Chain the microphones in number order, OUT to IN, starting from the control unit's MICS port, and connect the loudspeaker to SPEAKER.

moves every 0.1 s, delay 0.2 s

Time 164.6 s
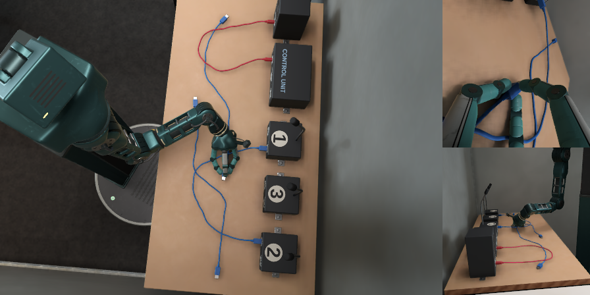C578 R499867302504552415414458470016t500483653i512507652m484509653e424828315

Rt500527484i484491487m532481475
Rt500525485i486492489m531482477
R500501500t500524486i487493490m530483478
R499493500501499500500m529483479
R498485501501496500500t500523487i488493491m529483480
R498480502500491500500m528484480
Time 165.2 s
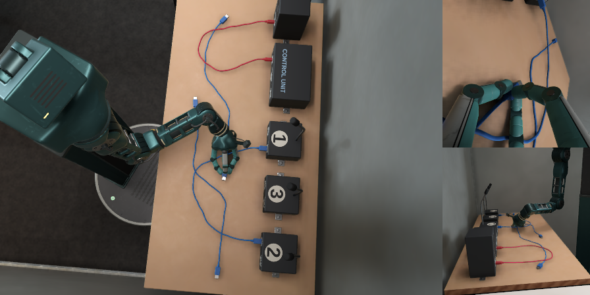C578 R499867302503552415414458470005t500485652i501501645m486508652e424828315

R498480505499486500500i489494492
R500482509499482500500t500522488i490494493m528484481
R503485513500480500500m527484481
R506489516500480499500
R507493518499480499500
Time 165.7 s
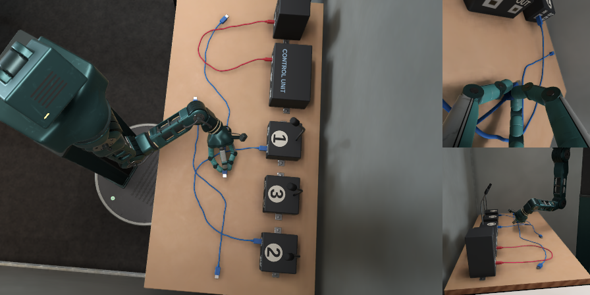C578 R499858304519553417421458455005t500485652i501500644m485508653e417829312

R507496519499480500500t500521489i491495494m526485483
R507497519500480500500
R508497519500480499500t500520489i492495494
R507499518500480499500m525486483
R508499519500480500500t500519490i493496495m524486484
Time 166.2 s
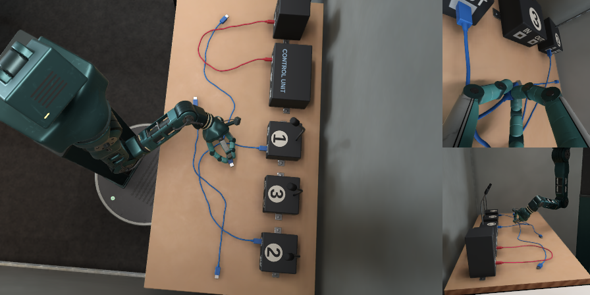C578 R503855314548552429442458430005t500485652i500500645m485508653e411828307

R508500518500480500500
R508500519500480500500i494496496m523486485
R508500519500480499500t500518490
R508500519500479499500
R508501518500480500500
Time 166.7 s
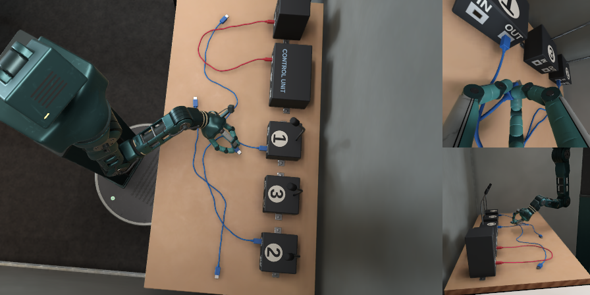C578 R508854324570551450470458415005t500485653i501500645m485508653e406828305

R508502518499480500500
R509502519499479500500
R509503518500479499500
R509505517500480499500
R509508514500481500500
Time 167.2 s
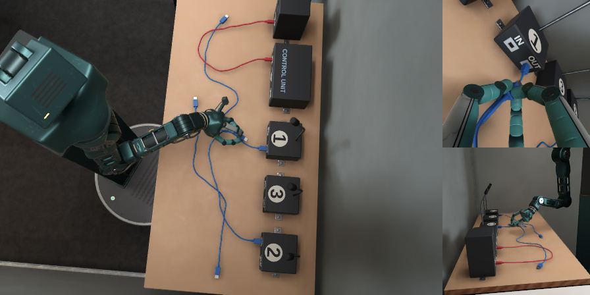C578 R513855334583551478502457410005t500485652i501500645m485508653e405828306

R510509511500482500500
R510509506500485500500
R508508502500489500500
R505504500
hold
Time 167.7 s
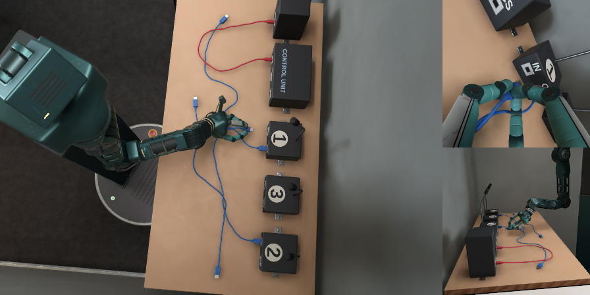C578 R518859341587550505530457415005t500485652i501500645m485508653e409828310

hold
R500500500
hold
R506499500499500500500
R516497499
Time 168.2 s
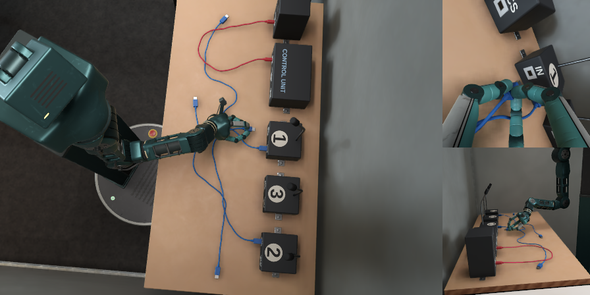C578 R519860342586550509534457416005t500485652i501500645m485508653e410828310

R523496499499501499500
R524498498
R520500498
R513502498
R507503498
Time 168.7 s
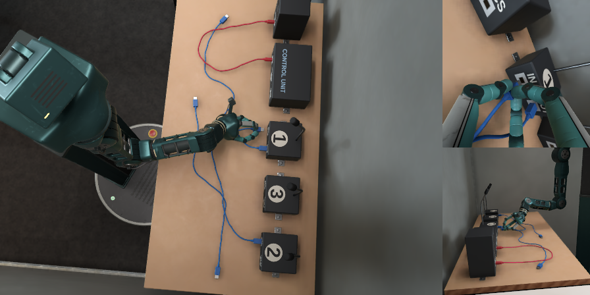C578 R528859341587549508533456417005t500485652i501500645m485508653e418829312

R504503497
R504502498
R506501499
R507500500
hold
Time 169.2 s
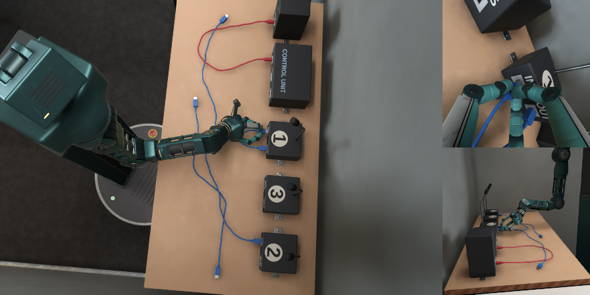C578 R531860340587549508533456417005t500485652i500500645m485508653e422829312

hold
hold
R505500499
R508500499
R512500499
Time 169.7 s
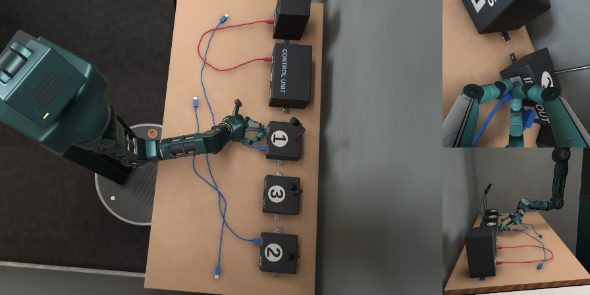C578 R532860340587549508533456417005t500485652i500500645m485508653e423828312

R516499499
R518499499
R517499499t500519490i494496496m524486484
R516499499t500520490i493496496m525485484
R515499499t500521489i492496495m526485483
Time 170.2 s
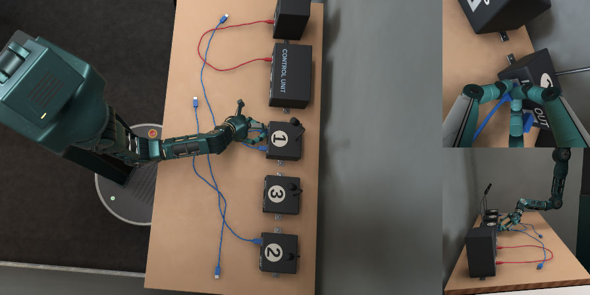C578 R534860340586551508534456417005t500485652i500500644m485509653e426828313

R508499500m527485482
R501500500
R499500500
R498500500
Rt500520489m525486483
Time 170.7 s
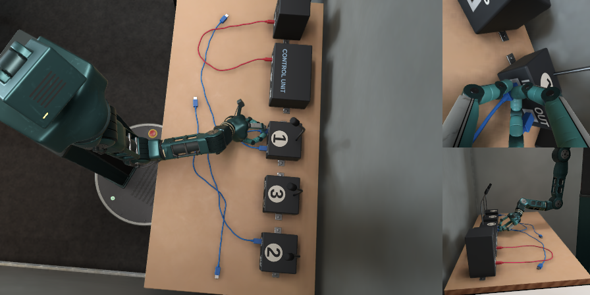C578 R534860340586550508533456417004t500485652i500500644m485508652e425828313

hold
R499499500t500519490i493496495m524486485
hold
Rt500514493i495497497m518490490
R500499500t500505498i498499499m507496497
Rt500499500i501500500m500500499
R501500500t500499500i502501500m499500500
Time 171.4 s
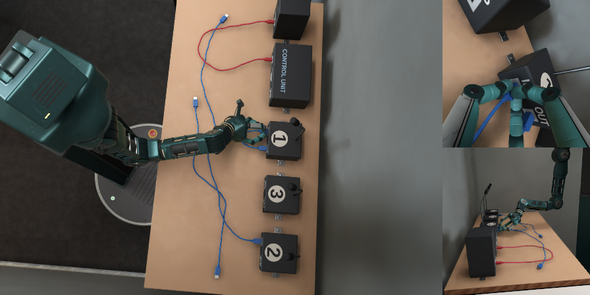C578 R534860340587549508533456416005t500485653i500500645m485509653e424828312

R500500500t500498499m499501499
R496500500t500498499i503502500m499501499
R492499500t500495499i508505502m496502499
R485491501t500494500i513507505m496502500
R480484499500502500500t500496500i513508506
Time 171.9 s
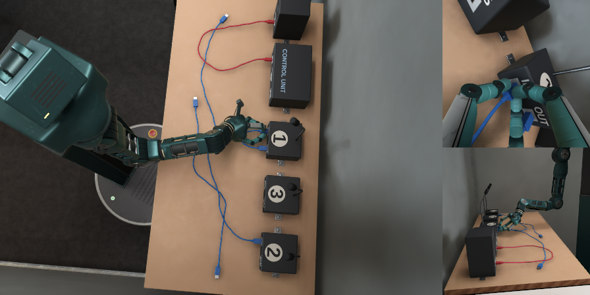C578 R534860340587549508533456417010t500482652i502501644m483510653e424828312

R479482486500508500500i510506505m499500500
R480487471500514500500i507504503
R484494462500518500500i504502502
R487499459501519500500
R489501459501519500500i502501501
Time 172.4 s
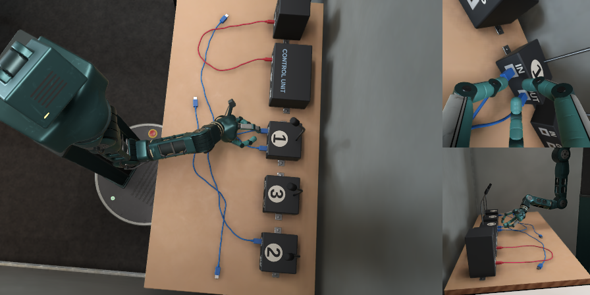C578 R524854334587549499524456414028t500476652i517510651m479512652e414829311

R489502459500520500500
R489502459500520500500
R489502459500519500500
R490501459500519500500
R490501459500520500500
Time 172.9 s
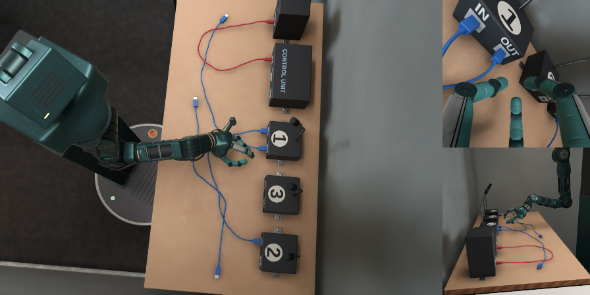C578 R518854312582550471494457410030t500476652i520512652m480512652e405828311

R490501459500520500500
R490501459500519500500
R489501459500519501500
R489501458500519501500
R490500458500519500500
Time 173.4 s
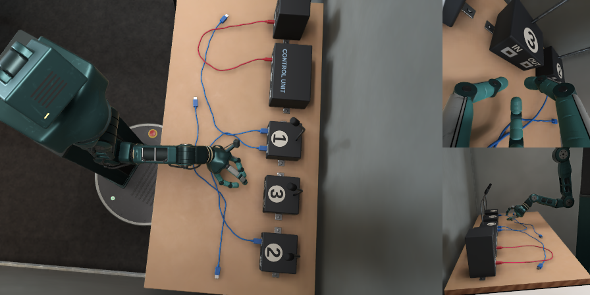C578 R512854290567550445464458417030t500476652i520512652m480512652e402827313

R491501459500519500500
R491501459500520500500
R490501459501520500500
R490501458501519500500
R490501458500519501500
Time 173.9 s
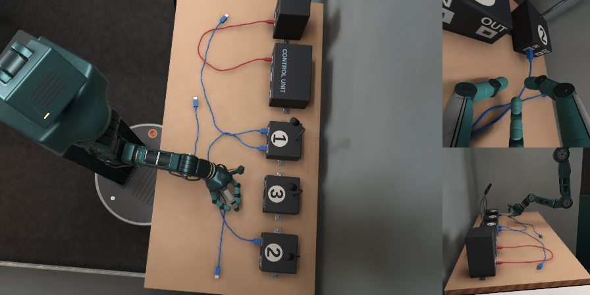C578 R506855268545551426439458433030t500476652i520512652m480512652e406828314

R491502458500519501500
R491503459500519501500
R490505459500519500500
R490506459500519500500
R491506461501518500500
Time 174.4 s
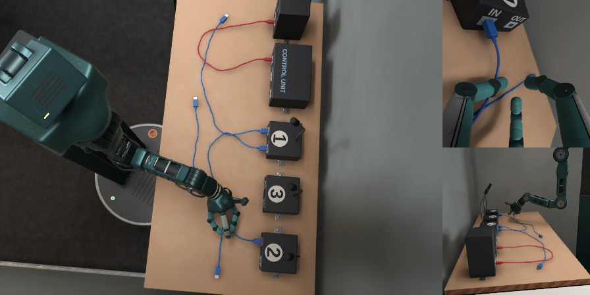C578 R500856246517552416420458457030t500476652i520512652m480512652e416829312

R493507465501516500500
R495510473500513500500
R497511481500509501500
R498507490
R499502497500501500500
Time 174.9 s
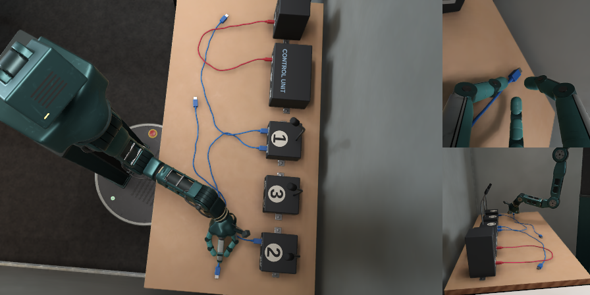C578 R495860227491553416411458483030t500476652i520512652m480512652e427828306

hold
hold
hold
hold
R499501493
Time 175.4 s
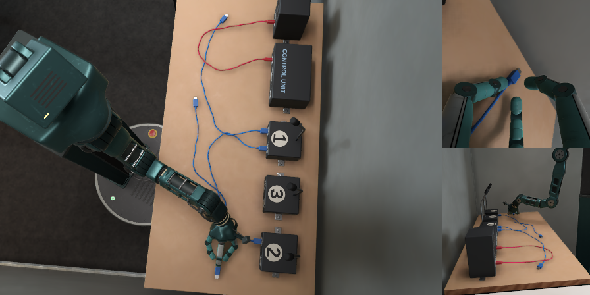C578 R494862225488553416410458486030t500476652i520512652m480512652e429828305

R498502486
R497504481
R497506480
R498509484
R499511491t500502500i498499500m502499500
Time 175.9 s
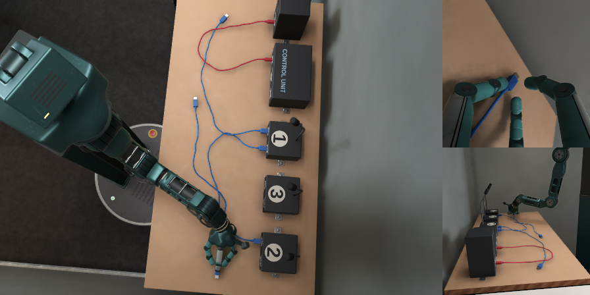C578 R493863219488553416411458486030t500476652i520512652m480512652e430827303

R499510496t500508500i493496500m507496500
R500506499t500504500i497499500m503498500
R500503500t500508497i489493495m511494495
Rt500517491i478487486m522487486
Rt500519490i476486484m524486484
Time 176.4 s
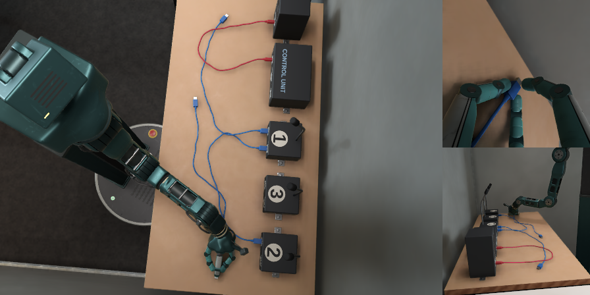C578 R493867215488553416410458486020t500482652i516509652m484509652e431827301

Rt500513494i491495494m516491491
Rt500514493i496497498m518490490
Rt500517491i493496495m521487486
R500499500t500520488i489494492m525485482
R500493500500499500500t500520489
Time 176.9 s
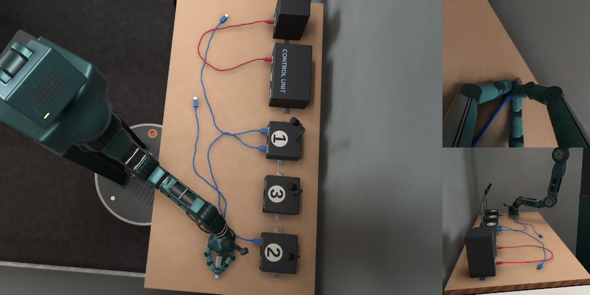C578 R492867215488553416410458486006t500484651i502501645m486508651e431827301

R499486500500497500500
R499484500500491500500i490494493m525485483
R498487500500486500500
R499489501499482500500m524485483
R501490502499481500500m524484482
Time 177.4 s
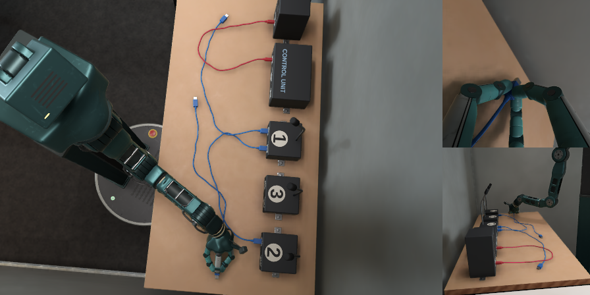C578 R492863215495553415412458478005t500484651i501501644m486508651e429827302

R503490503499480499500m524484482
R505491503500480499500m524484482
R506492504499479500500m524484482
R507493504499479500500m524484482
R507495505499480500500m524484482
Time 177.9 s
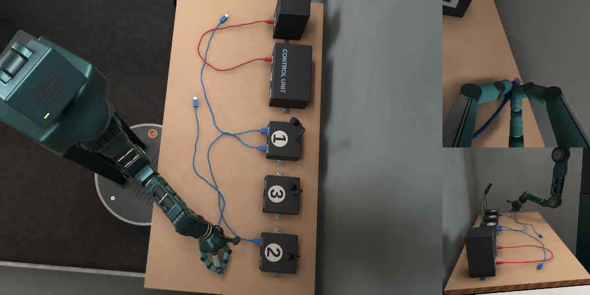C578 R494857217525552418424458450005t500484651i501501644m486508651e424828304

R507495505500480500500m524483482
R507497505500480500500i490494492m524483482
R508498504500480500500t500521488i488493491m525482480
R508500505500480500500t500520489i490493492m524483482
R508500505499480499500t500521488i489493491m525482480
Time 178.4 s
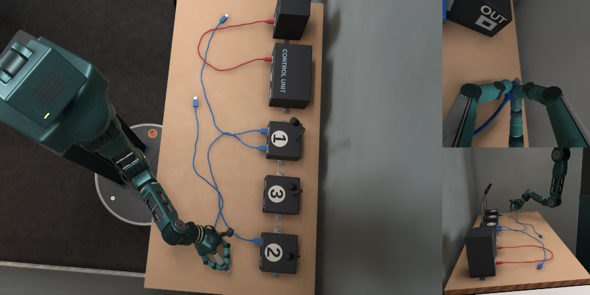C578 R499855220553551432447458427005t500484651i501501644m486508651e424828302

R508501505499480499500i490493492m524482482
R508502504500480500500t500520489i490493492m523483482
R508503504500480500500i490493492m523482482
R509504504500479500500t499521488i489492491m525481480
R509505503500480500500t499520489i490493492m523482482
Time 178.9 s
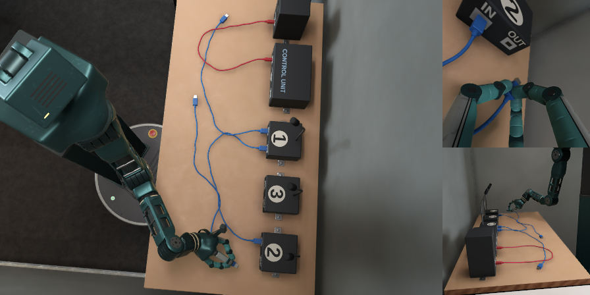C578 R504856223574550455476457413005t500484651i501501644m486508651e426826293

R509505502500480500500t499521488i489492491m525481480
R508506501499481500500t499520489i490493492m523482482
R507506499499483500500t499521488i489492491m525481480
R505506499500486501500i490493492m524481482
R504504499500490501500t499520489i490493492m523481482
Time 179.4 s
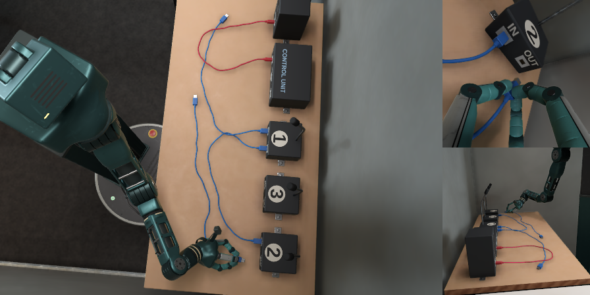C578 R509858225585549483507456410005t500484651i501501644m486508651e432821280

R503502500500494500500t499520489i490493493m523481482
R501501500500498500500t499520489i491493493m523481482
Rt499520489i491493493m523481482
Rt499520489i491493493m523481482
Rt499520489i491493493m523481482
Rt499520489i491493493m523481482
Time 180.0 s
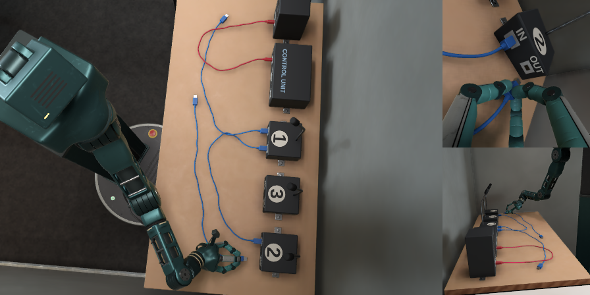C578 R510860225587550494518457412005t500484651i501501645m486508651e435817273

R506499500t499520489i491493493m523481482
R516498500500500498500t499520489i491493493m523481482
R523498499500500497500t499520489i491493493m523481482
R524499499500500497500t499520489i491493493m523481482
R520500498t499520489i491493493m523480482
R513502498t499520489i491493493m523480482
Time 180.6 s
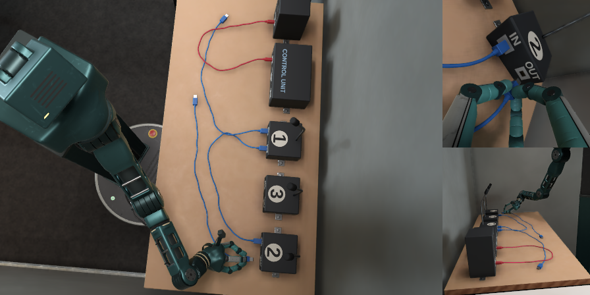C578 R517859225588547494517456412005t500484651i501501645m486508651e438816271

R507503497t499521489i491493493m523480482
R504503497t499521488i491493493m523480481
R504502498t499521488i492493493m523480481
R506500499t499521488i492493493m523480481
R506500500t499521488i492493493m523480481
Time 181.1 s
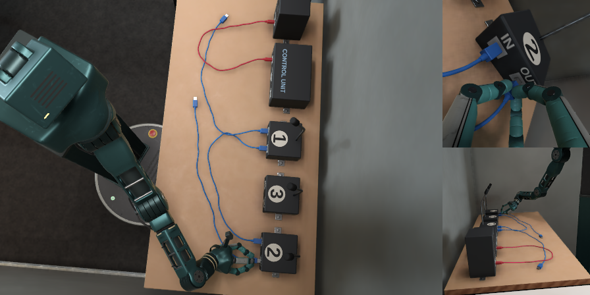C578 R522860223588546493517456412005t500484651i501501645m486508651e442813268

R505500500t499524486i489492491m526478478
Rt499523486i490492491m525479478
Rt499524486i489492491m526478478
Rt499526483i486490488m529477474
R503500500t499529480i483489484m532475469
R506500499t499529481i483489485m532475470
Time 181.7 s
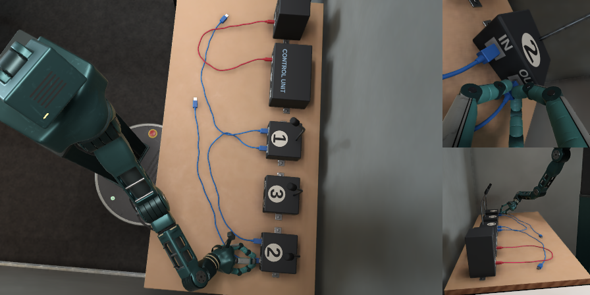C578 R523860223588547493517456412005t500484651i501501644m487508651e443812267

R509500499t499529481i483489485m532475470
R513500499t499529481i484489485m532475470
R515500499t499529481i484489485m532475470
R515499499t500527482i481489483m534480471
R516499499
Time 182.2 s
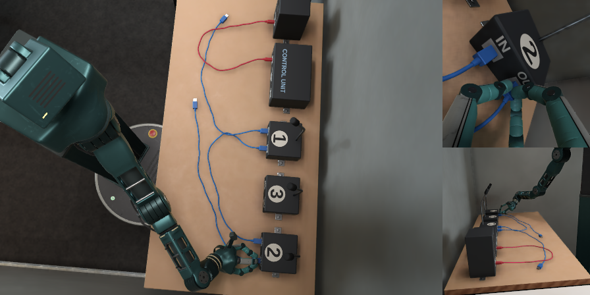C578 R525860223588547494517456412004t500485651i501500644m487508651e444810266

R516499498
R512499499
R504500499
R500500500
R499500500
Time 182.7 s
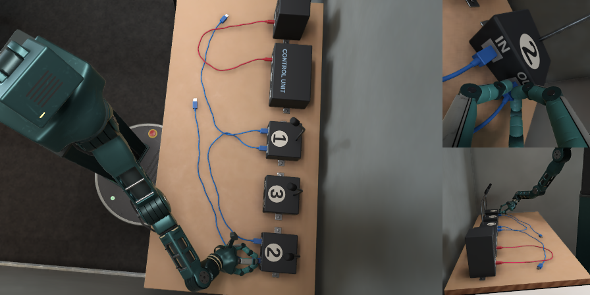C578 R525860223588548493517456412004t500485650i501500643m487508651e445810266

R499500500
R499500500
Rt500525484i482490484m532482474
R499500500500501500500t500520489i488493490m526485481
Rt500519490i489493492m525486483
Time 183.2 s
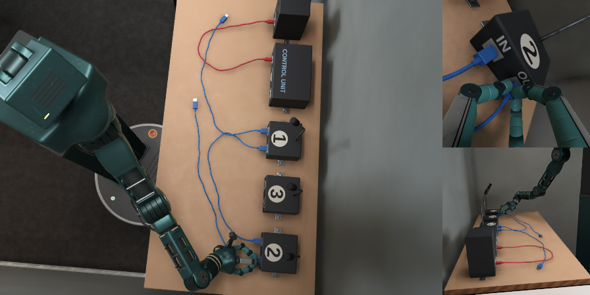C578 R525860223588546494517456412004t500485650i501501644m487508651e444811267

Ri489493491
Rm525486482
Rt500521488i487492489m527485480
Rt500517491i489493491m522487485
R500500500t500506497i496498497m508495496
R501500500t500499500i501500500m499500500
Rt500499500i501501500
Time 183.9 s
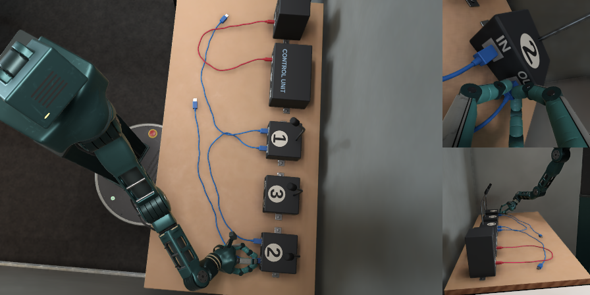C578 R525860223588546493516456412005t500484651i501501644m486508651e444811267

Rt500498500i502501501m499501500
R497500500t500498500i503502501m498501500
R492499501t500494500i509505502m495503500
R485492502t500491500i515508505m493504500
R482483505t500494501i515509506
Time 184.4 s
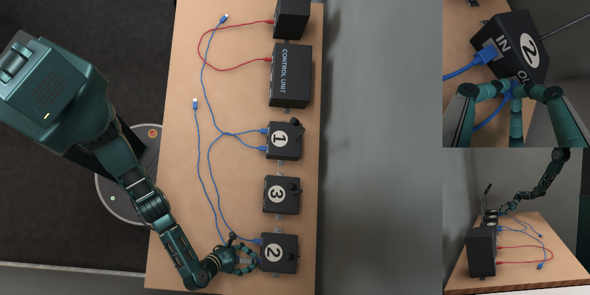C578 R524860223588546493516456412012t500480651i504502645m484509652e443811267

R491475518t500498501i512507505
R504474533i507504503m499501501
R516477544i504502501
R520482547
R516486550i502501501
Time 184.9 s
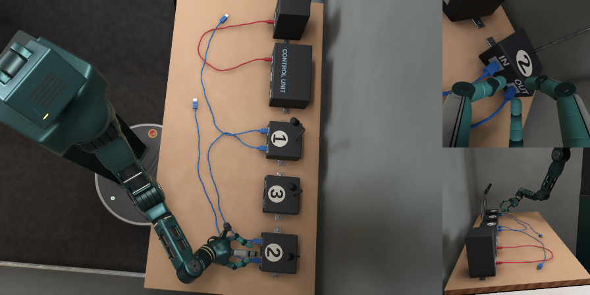C578 R521850232588547492516456412034t500474652i521512652m477513652e438818276

R508489551500499499500
R498493552
R490496552
R484499552
R482501551
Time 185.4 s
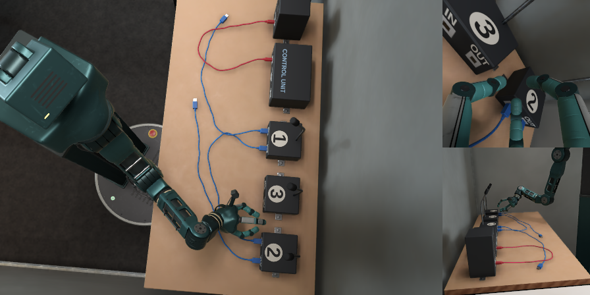C578 R525845258588547493516456412036t500474652i523513653m477513653e435825292

R481501551500498500500
R481501550500496500500
R482501548500491498500
R483501544500486496500
R483502542500483494500
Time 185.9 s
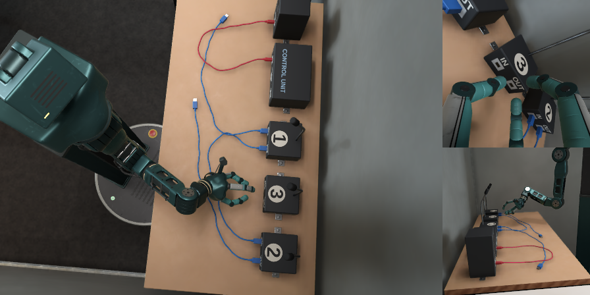C578 R516845285588547495519455413036t500474652i523513653m477513653e420829309

R484502540500483493500
R484502539501483492500
R484501539502483491500
R484502539503483491500
R484502540503483493500
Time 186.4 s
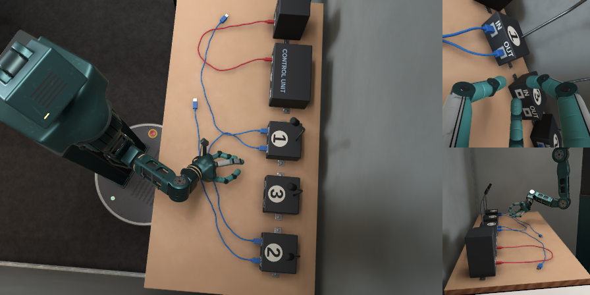C578 R508845307591536521538452421036t500474652i523513653m477513653e409828317

R482503540502483495500
R480504539501482497500
R477506537500482500500
R475508535498482503500
R473510531496483506500
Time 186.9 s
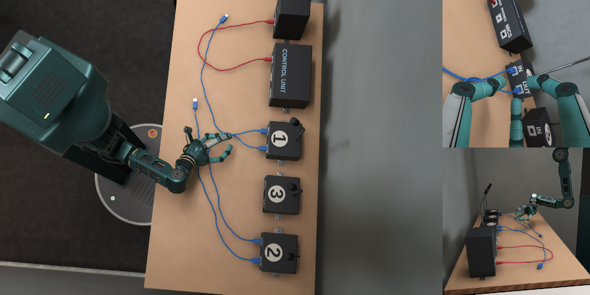C578 R498846329583526549555450433036t500474652i523513653m477513653e403827320

R472511529495484507500
R472512527493484508500
R472512526492484508500
R473511526492484507500
R472511527493484506500
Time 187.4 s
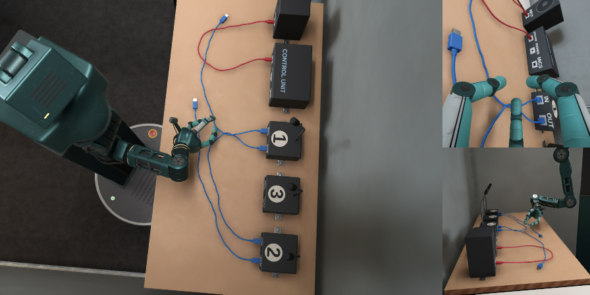C578 R484852345562539568577453457036t500474652i523513653m477513653e399826318

R473512526494485505500
R476513524495486504500
R483514520497489503500
R491514515498492501500
R497509508500495500500
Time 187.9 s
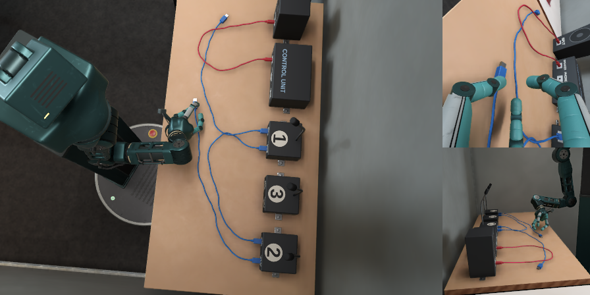C578 R470859358539552576589457484036t500474652i523513653m477513653e397826312

R499504503500498500500
hold
hold
R504501506
R507504511
